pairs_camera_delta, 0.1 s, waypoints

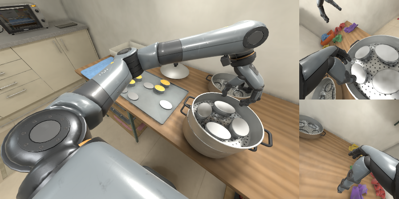R 557 119 151, 0 65 76, 82 -44 37, 96, tips 17 -13 122, 29 106 123, 6 107 125, -18 107 121. L 337 -7 399, -1 64 77, -78 -48 39, 49, tips 16 -14 123, 27 -80 124, 6 -80 124, -13 -40 67. Base. Camera 502, 0 -66 -76

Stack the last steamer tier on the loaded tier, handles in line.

R: position x=+0 y=+0 z=+0 rotation rx=+0.1 ry=-0.2 rz=+0.0 | L: position x=+0 y=+1 z=+0 grip=+7 thumb thumb_x=+0 thumb_y=+7 thumb_z=+1 index index_x=+1 index_y=-8 index_z=+2 middle middle_x=+0 middle_y=-4 middle_z=+1 ring ring_x=+0 ring_y=+1 ring_z=+7
